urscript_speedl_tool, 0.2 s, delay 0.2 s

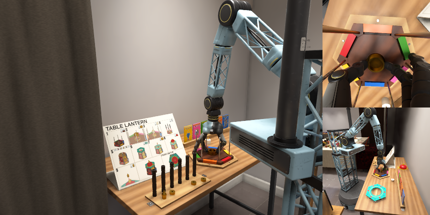R 287 524 1239, 0 100 0, -94 0 34, 41, tips 0 -34 176, 30 96 176, 0 31 178, -30 96 176. Base. Camera 1377, 0 21 98, 100 2 0

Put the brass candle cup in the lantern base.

speedl(in_tool([0.000, 0.000, 0.000, 0.00, 0.00, 0.00]), a=5)
rq_move(166)
set_thumb([0.000, -0.031, 0.000])
set_index([0.000, 0.018, -0.011])
set_middle([0.000, 0.035, 0.002])
set_ring([0.000, 0.018, -0.011])
set_base([0.000, 0.000, 0.00])
